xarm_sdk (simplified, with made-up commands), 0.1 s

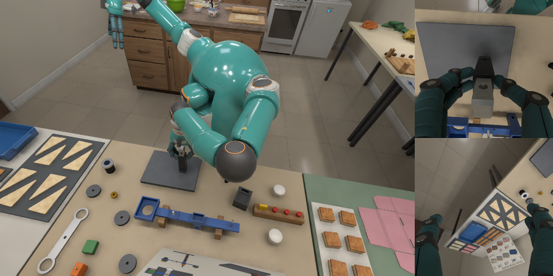R 330 -334 454, 27 -2 -96, 9 100 0, 126, tips 0 -75 146, 12 74 147, -12 74 147. L 282 116 129, 2 -2 -100, -71 70 -3, 29, tips 0 23 145, 12 -23 146, -12 -23 147. Base. Camera 518 600 805, -41 -55 -73, -83 56 4
right.set_servo_cartesian([329.7, -333.7, 454.0, 179.9, 15.6, 175.0])
right.set_gripper_position(850)
right.move_thumb(0.0, -74.9, 145.6)
right.move_index(11.5, 73.6, 146.7)
right.move_middle(-11.5, 73.6, 146.7)
left.set_servo_cartesian([282.4, 116.1, 128.7, -178.5, -0.3, -134.6])
left.set_gripper_position(195)
left.move_thumb(0.0, 23.4, 145.2)
left.move_index(11.5, -22.6, 146.5)
left.move_middle(-11.5, -22.5, 146.7)
base.move(0.0, 0.0, 0.0)

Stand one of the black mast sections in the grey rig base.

right.set_servo_cartesian([329.6, -333.6, 454.4, 180.0, 15.6, 175.0])
left.set_servo_cartesian([281.9, 116.1, 129.1, -178.5, -0.3, -134.7])
left.set_gripper_position(230)
left.move_thumb(0.0, 25.8, 145.2)
left.move_index(11.5, -24.8, 146.4)
left.move_middle(-11.5, -25.5, 146.7)
